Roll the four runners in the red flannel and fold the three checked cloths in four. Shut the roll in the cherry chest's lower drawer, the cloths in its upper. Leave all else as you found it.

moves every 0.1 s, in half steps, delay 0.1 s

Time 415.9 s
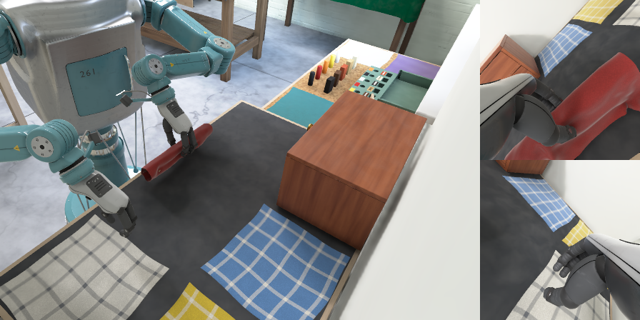C542 R443653363500600500586500449030t515524624i521569625m504569625e351615383 L469652429500600500419501558023t516474625i521436625m504437626e490616503

L557492531e531486549
L562494535e531492556
L564496535e527494556
L565498533e525494555
L563498533e520494556
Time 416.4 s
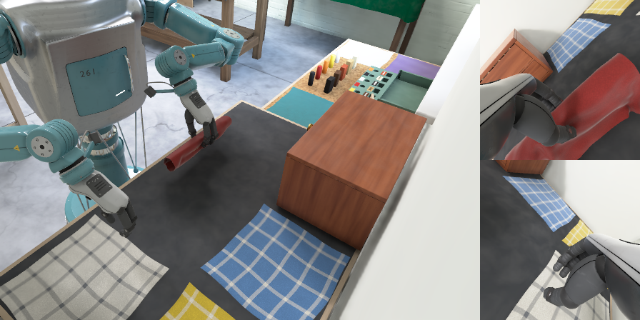C542 R443653364500600500586500449030t515524624i521569625m504569625e351615383 L484650437500600500419500558023t516474625i521436625m504437626e498614516

L562498535e519494555
L564496535e517492555
L565496533e515492554
L565496533e512492551
L565496533e510492550
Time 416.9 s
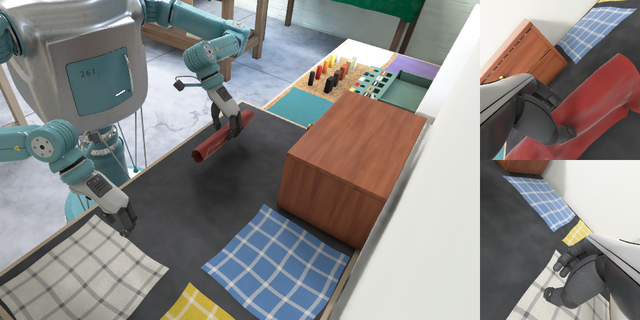C542 R443653364500600500586500449030t515524624i521569625m504569625e351615383 L501649446500600500419500558023t516474625i521436625m504437626e502612530

L563498533e507492547
L560500530e504492542
L556502528
L554502528
L553502525
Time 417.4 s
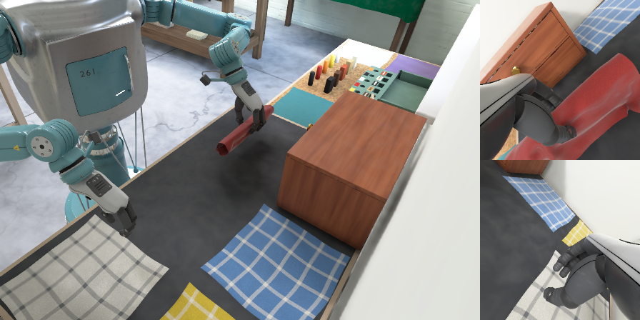C542 R443653364500600500586500449030t515524624i521569625m504569625e351615383 L517649454500600500419500558023t516474625i521436625m504437626e504610542

L553504525
L553504525
L553504525
L551502524
L547502523
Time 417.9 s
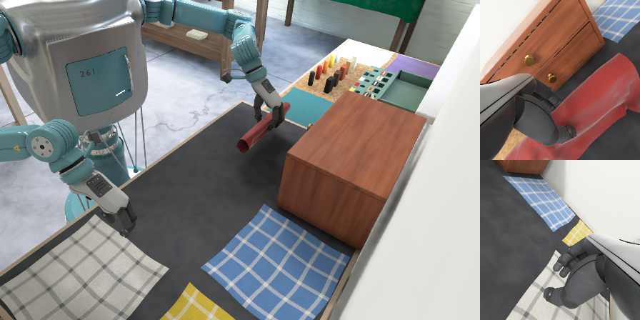C542 R443653364500600500586500449030t515524624i521569625m504569625e351615383 L531650461500600500419500558023t516474625i521436625m504437626e504609548

L536502519
L525502513
hold
L504498501
hold
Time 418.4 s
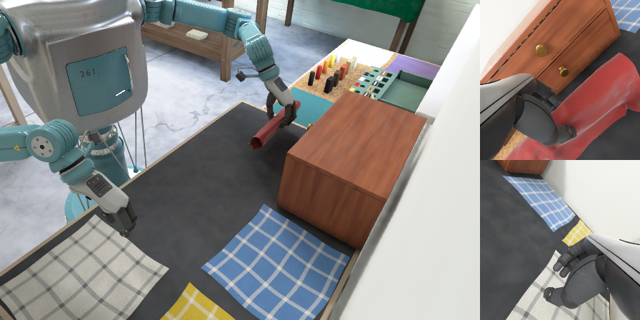C542 R443653364500600500586500449030t515524624i521569625m504569625e351615383 L539651465500600500419500558023t516474625i521436625m504437626e504609551

hold
hold
hold
hold
hold
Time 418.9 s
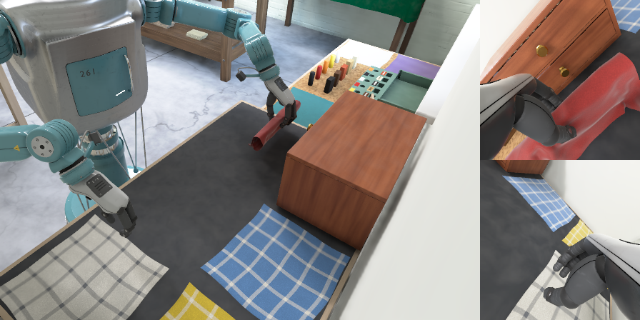C542 R443653364500600500586500449030t515524624i521569625m504569625e351615383 L540650465500600500419500558023t516474625i521436625m504437626e504609551

hold
hold
hold
hold
hold
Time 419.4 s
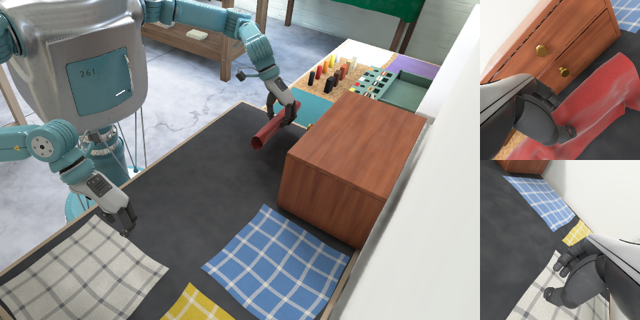C542 R443653364500600500586500449030t515524624i521569625m504569625e351615383 L540650465500600500419500558023t516474625i521436625m504437626e504609551

hold
hold
hold
hold
hold
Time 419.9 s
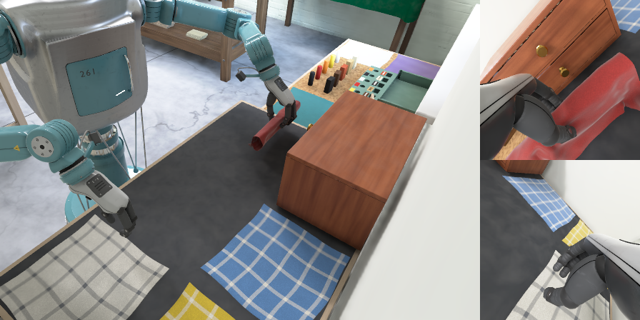C542 R443653364500600500586500449030t515524624i521569625m504569625e351615383 L540650465500600500419500558023t516474625i521436625m504437626e504609551

hold
hold
hold
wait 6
L500502500497500497500
L501506498494500494500
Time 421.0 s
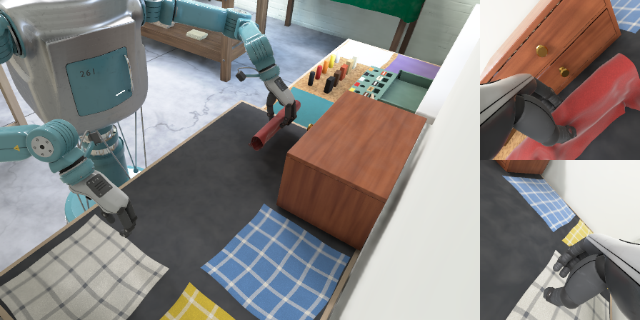C542 R443653364500600500586500449030t515524624i521569625m504569625e351615383 L540650465500600500419500558023t516474625i521436625m504437626e504609551

L500510500490500486500
L500512500488500481500
L502514501486500480500e494508528
L501514498484500479500
L500516500485500478500
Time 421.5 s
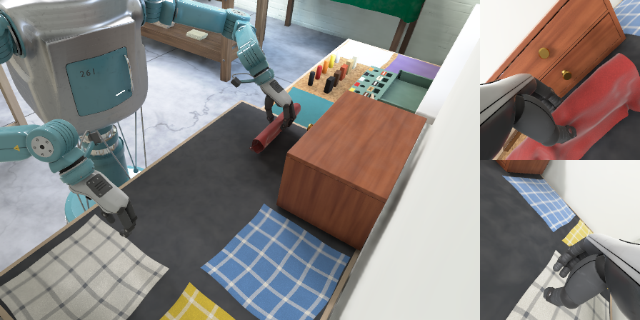C542 R443653364500600500586500450030t515524624i521569625m504569625e351615383 L540653465513599491420516557023t516474625i521436625m504437626e503611556

L500516500485500478500
L497516503487500483500
L492516504491500488500
L489516507
L488518511500500500500
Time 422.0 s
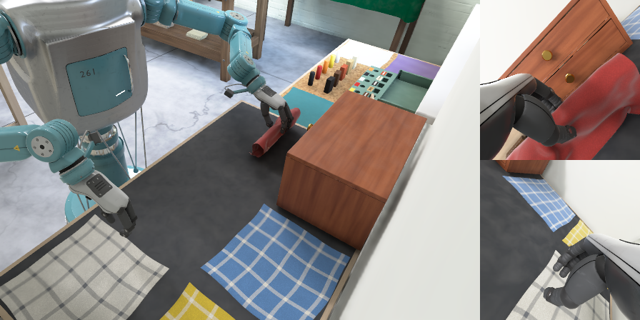C542 R443653364500600500586500449030t515524624i521569625m504569625e351615383 L540657465530593479424536554023t516474625i521436625m504437626e500616561

L485516512503500503500
L483514511504500506500
L483512511506500508500
L483512513507500511500
L483510513507500511500
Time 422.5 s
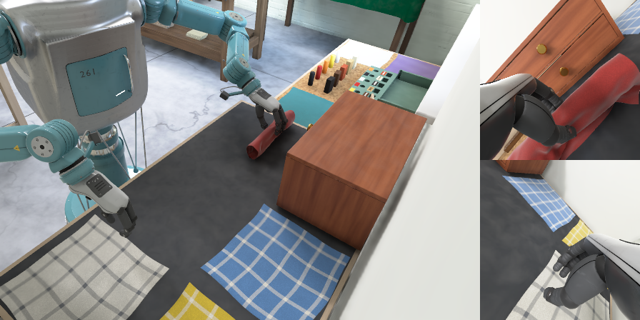C542 R443653363500600500586500449030t515524624i521569625m504569625e351615383 L536661468527595481423533555023t516474625i521436625m504437626e500617564

L483510511509500512500
L486510510509500512500
L486510510509500512500
L486510510511500512500
L486510510510500514500
